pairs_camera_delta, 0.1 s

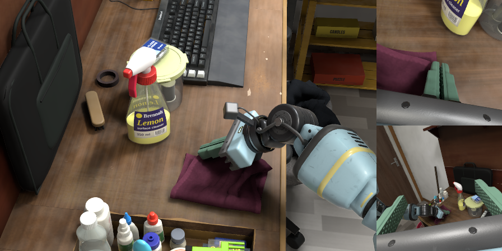R 367 -512 986, -78 49 -38, -62 -54 56, 110. L 36 52 1106, -72 25 65, 37 -65 66, 3. Camera 852, 0 -70 -71

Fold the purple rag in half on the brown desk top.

R: position x=+0 y=+0 z=+0 | L: position x=+0 y=+2 z=-2 rotation rx=+0.0 ry=+0.0 rz=-0.1 grip=+3
